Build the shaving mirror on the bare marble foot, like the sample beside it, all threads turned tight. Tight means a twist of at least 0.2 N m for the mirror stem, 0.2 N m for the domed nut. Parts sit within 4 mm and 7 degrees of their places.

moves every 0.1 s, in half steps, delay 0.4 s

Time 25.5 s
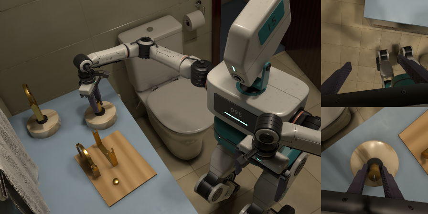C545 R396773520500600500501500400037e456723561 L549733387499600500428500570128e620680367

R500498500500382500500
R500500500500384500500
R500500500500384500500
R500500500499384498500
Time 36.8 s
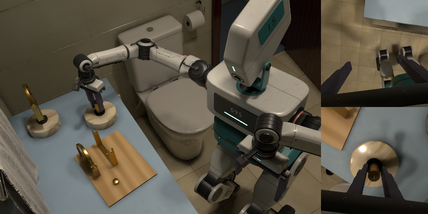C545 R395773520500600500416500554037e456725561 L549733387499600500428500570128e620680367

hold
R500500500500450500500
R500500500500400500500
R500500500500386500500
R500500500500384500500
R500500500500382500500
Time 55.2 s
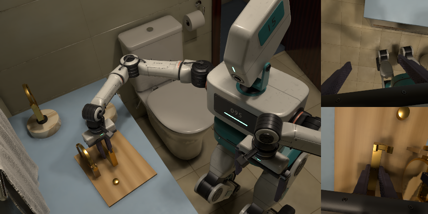C545 R410789464500600500421500439023e441724532 L549733387499600500428500570128e620680367

R468432541
R454446559500504500500
R449456570
R449456575500504500500
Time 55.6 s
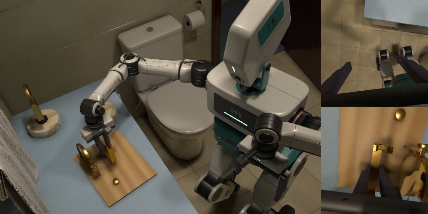C545 R409779466500600500420500440023e441721533 L549733387499600500428500570128e620680367

R457456579500504500500
R468456583500504500500
R480456586501506502500
R492456587
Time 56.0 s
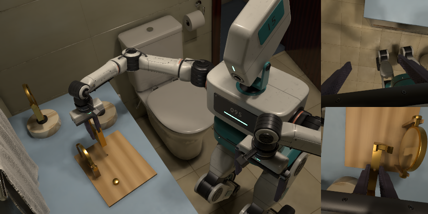C545 R399770479500600500419500441023e443719537 L549733387500600500428500570128e620680366

R502456590500504500500
R510458588500504500500
R513472580502504499500
R511488567e525498535
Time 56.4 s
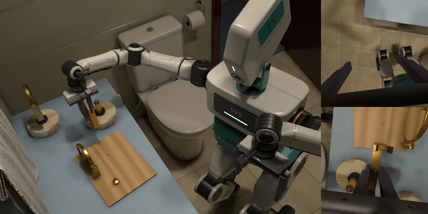C545 R393759500500600500417500444023e447718546 L549733387499600500428500570128e620680366

R507508543e522500529
R504524518500502500500
R503522505
R500508500
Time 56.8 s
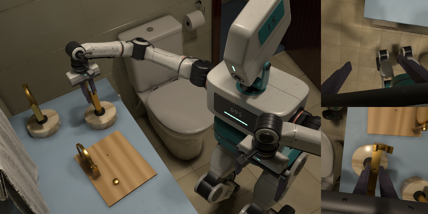C545 R395754518500600500415500447023e452718555 L549733387499600500428500570128e620680366

hold
hold
hold
R500498500
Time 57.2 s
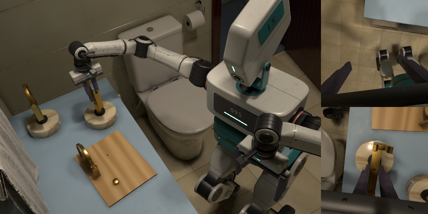C545 R396758520501600500415500447023e454719558 L549733387500600500428500570128e620680367

R500500500
R500504500
R502506499
R502506499
R500506500
R500506500
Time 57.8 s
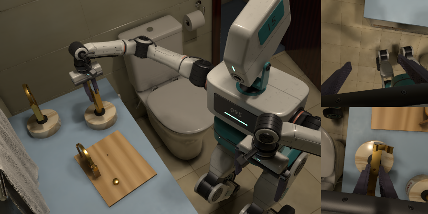C545 R395758520501600500415500447023e454719558 L549733387499600500428500570128e620680367

R500508500
R500508500
R500506500
R500506500
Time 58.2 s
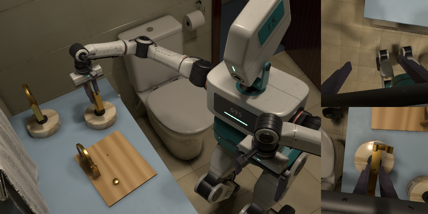C545 R396761520501600500415500447023e454720559 L549733387499600500428500570128e620680367

R500506500
hold
R502500499
hold
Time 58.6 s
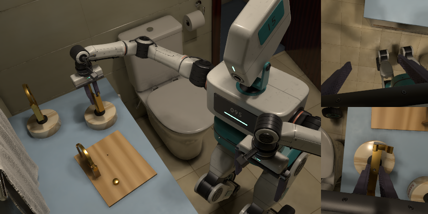C545 R396763520501600500415500447023e454720559 L549733387499600500428500570128e620680367

hold
R500498500500500500500
hold
hold
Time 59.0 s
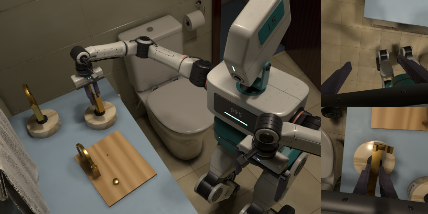C545 R396763520500600500415500447023e455721559 L549733387499600500428500570128e620680367

hold
hold
R500500500500500500514
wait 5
R500490500
R500472500
R502460499
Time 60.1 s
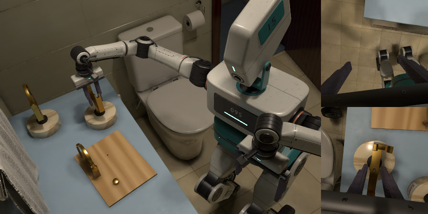C545 R396763520500600500415500447037e455721559 L549733387499600500428500570128e620680367

R502462499
R500464500
R499466498e498478490
R500466500e503464497
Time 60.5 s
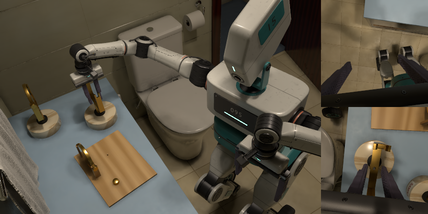C545 R396759520500600500415500447037e454720559 L549733387499600500428500570128e620680367

R500460500e505458497
R500440496500498500500e506440489
R500418491500496500500e508420479
R502408475500484500500e503420463
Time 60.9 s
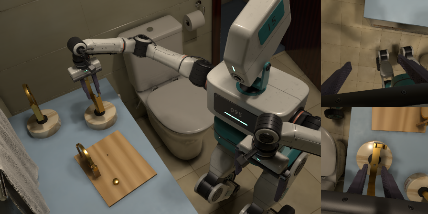C545 R396750520500600500415500447037e453714556 L549733387499600500428500570128e620680367

R502418453500470500508e499424450
R502452424500456500500e492448444
R502486404500444500500e485474445
R504518399500440500500
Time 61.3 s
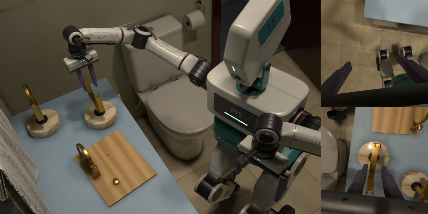C545 R396734517500600500418500442037e454699552 L550733387499600500428500570128e620680367

R505536401500442500500
R508544404498442501500
R513546404498442501500
R518544406498442501500
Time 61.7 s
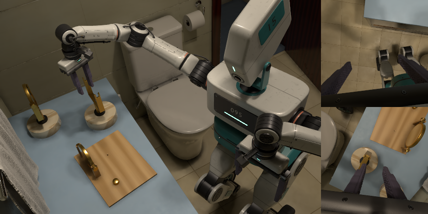C545 R397729498500600500447501415045e451691539 L549733387499600500428500570128e620680367

R522544406498442501500
R530546407498442501500
R535546409497442499500
R539544413499442498500
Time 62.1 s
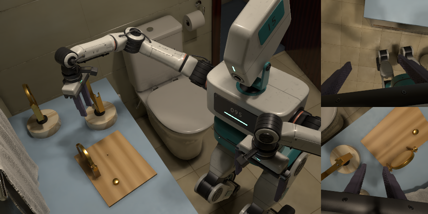C545 R399739477500600501489501401045e448692530 L549733387499600500428500570128e620680367

R545544415500444500500e496498453
R549546416498444501500
R550544417497444499500
R546554423497448499500
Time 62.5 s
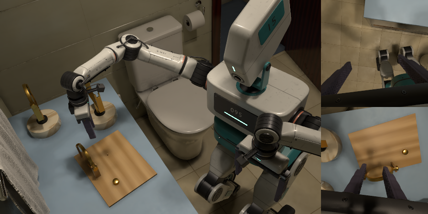C545 R407749457500600501534501406045e445693519 L549733387499600500428500570128e620680367

R542564430498452501500
R533576447500462500500
R521584464500476500500
R509576482497488499500
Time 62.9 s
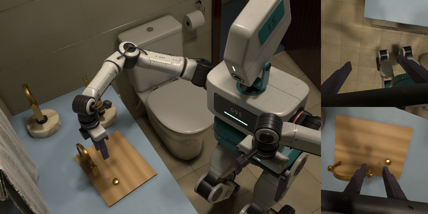C545 R418760438500600501570500428045e444695508 L549733387499600500428500570128e620680367

R504556494497496499500
R500530500
R500510500
hold
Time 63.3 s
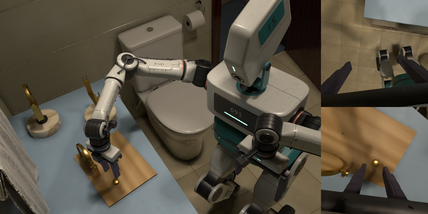C545 R423777430500600501583500444045e443701501 L549733387499600500428500570128e620680367

hold
R500516500
R500530500
R500536500e500504496
R500532500e500504496
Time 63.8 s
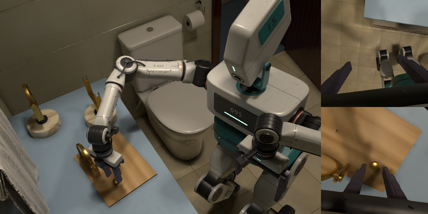C545 R423781430500600500583500445045e442703501 L549733387499600500428500570128e620680367

R502518499e499506498
Re498504501
hold
hold
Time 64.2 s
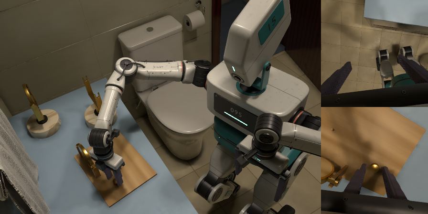C545 R423787430500600500583500444045e442705501 L549733387499600500428500570128e620680367

R498500501500500500460
R498500501500500500460
R500500500500500500460
R500500500500500500461
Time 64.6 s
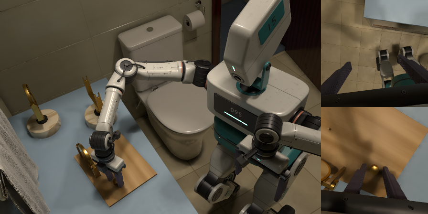C545 R423789430500600500583500444045e442705501 L549733387499600500428500570128e620680367

hold
hold
R500496500
R500480500
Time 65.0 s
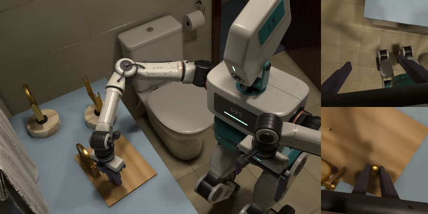C545 R423789430500600500583500444025e442705501 L549733387499600500428500570128e620680367

R500458500500498500500
R500432509500494500500
R500414520500488500500
R499408536500478500500
R498412554502468499500
R499424569502458499500
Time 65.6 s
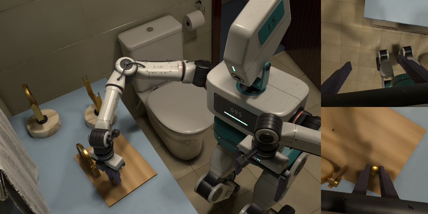C545 R423784430500600500583500445025e442704501 L549733387499600500428500570128e620680366

R498436580502450499500
R496448590500446500500e509494577
R495454595500442500500
R494456596502440499500
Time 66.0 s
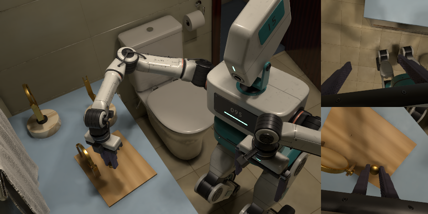C545 R423765437500600500591500459025e443697510 L549733387499600500428500570128e620680366

R487456596502440499500
R482456594502440499500
R477456592503440501500
R471456590503440501500
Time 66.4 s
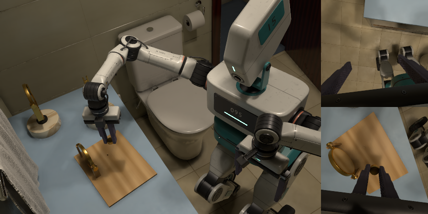C545 R422752457500600499600500499025e445697528 L549733387499600500428500570128e620680366

R466454588503440501500e516502534
R461454587502438499500e522482529
R455456587502440499500e527464525
R449460585503440501500e529460520
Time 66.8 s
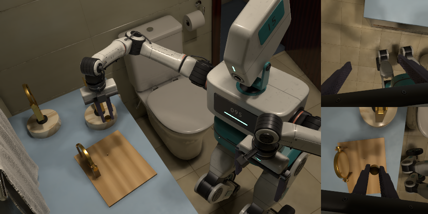C545 R419743477500600499590501544025e448701542 L549733387499600500428500570128e620680367

R447468584503438503500e523466511
R447494584503440501500e510490508
R449522581501444502500e502516514
R460560561501458502500e492550521
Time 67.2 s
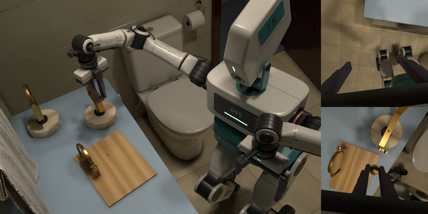C545 R410733497501600499560500580025e453699549 L549733387499600500428500570128e620680367

R474586539503472501500e489570523
R487596519503486501500e494576525
R494592507e499566522
R498570501
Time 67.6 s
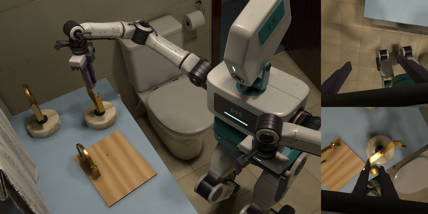C545 R398733517500600499515501599025e455700554 L549733387499600500428500570128e620680367

R500546500
R500522500
R500508500
hold
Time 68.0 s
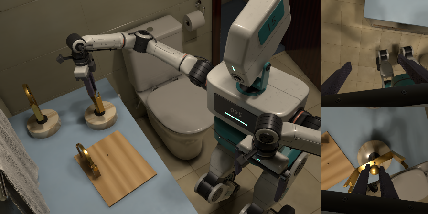C545 R396753520500600500506500600024e455714558 L549733387499600500428500570128e620680367

hold
hold
R500500500
hold
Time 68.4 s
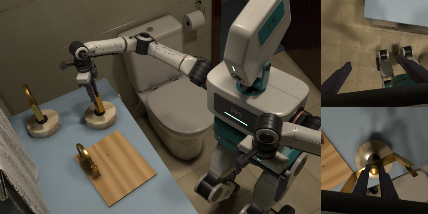C545 R396758520500600500506500600024e455716559 L549733387499600500428500570128e620680367

R500504500
R500508500
R500508500
R500508500
R500508500
R500506500
hold
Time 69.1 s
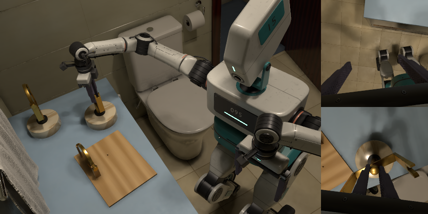C545 R396759520500600500506500600024e455716559 L549733387499600500428500570128e620680367

R500500500
hold
hold
R500500500500548500500
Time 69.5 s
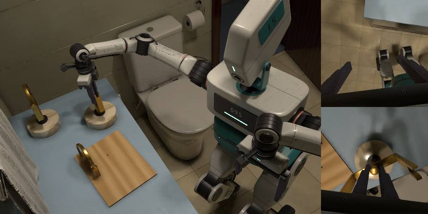C545 R396760520500600500506500600024e455717560 L549733387499600500428500570128e620680367

R500500500500596500500
R500500500500610500500
R500500500500612500500
R500500500500612500500
R500500500500612500500
R500500500500612500500
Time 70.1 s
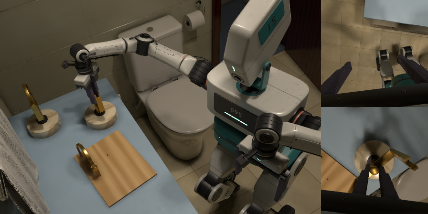C545 R396760520500600500541500591024e455717560 L549733387499600500428500570128e620680367

R500500500500612500500
R500500500500614500500
R500500500500614500500
R500500500500612500500
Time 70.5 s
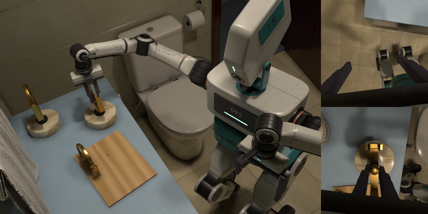C545 R396760520500600500596500530024e455717559 L549733387499600500428500570128e620680367

R500500500500612500500
R500500500500614500500
R500500500500614500500e502494499
R500500500500612500500
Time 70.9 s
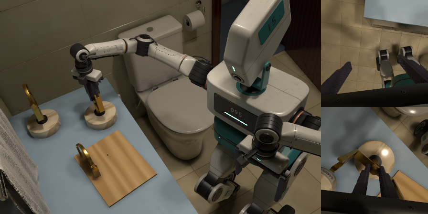C545 R396760520500600500585500447024e455718559 L549733387499600500428500570128e620680367

R498500501500612500500
R498500501500614500500
R498500501500614500500
R498500501500612500500
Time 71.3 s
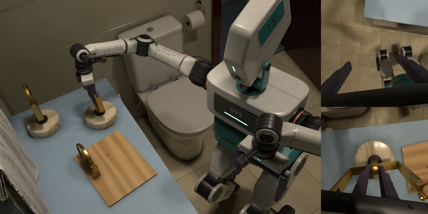C545 R396760520500600500515500401024e455718560 L549733387499600500428500570128e620680367

R500500500500612500500
R500500500500614500500
R500500500500614500500
R500500500500612500500
